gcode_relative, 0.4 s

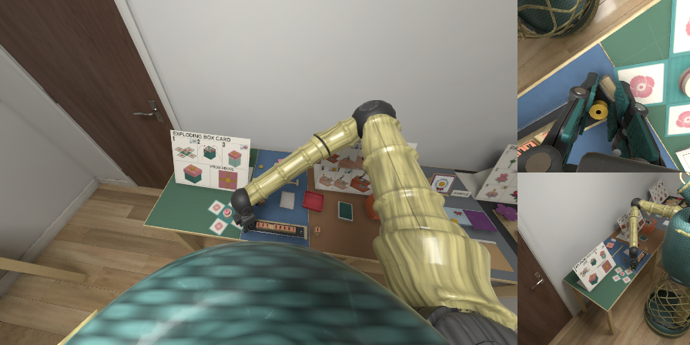R 431 62 49, 0 -1 -100, 84 55 0, 23. Base. Camera 126 1 820, 62 1 -78, 2 -100 0

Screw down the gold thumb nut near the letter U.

G91 G1 X15.4 Y1.0 Z-0.1 A0.5 B0.0 C-47.9 S17.0
